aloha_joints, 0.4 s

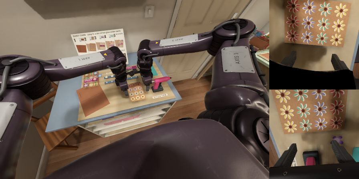R joints 106 46 -119 104 -76 4 63, 465 -260 76, -2 -10 -99, 99 -14 0, 80. L joints 97 -7 -110 69 -67 16 70, 486 -112 73, -1 -10 -99, -99 14 0, 80. Torso joints 699. Base. Head -23 55. Camera 123 -30 599, 53 -22 -82, -38 -92 0
[1.700, -0.114, -1.915, 1.212, -1.170, 0.277, 1.225, 0.73, 1.857, 0.811, -2.084, 1.813, -1.322, 0.070, 1.107, 0.73, 0.699, 0.000, 0.000, 0.000, -0.395, 0.959]

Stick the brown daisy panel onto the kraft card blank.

[1.565, -0.091, -1.730, 1.153, -1.325, 0.103, 1.112, 0.40, 1.850, 0.811, -2.087, 1.816, -1.314, 0.057, 1.112, 0.40, 0.700, 0.000, 0.000, 0.000, -0.395, 0.959]
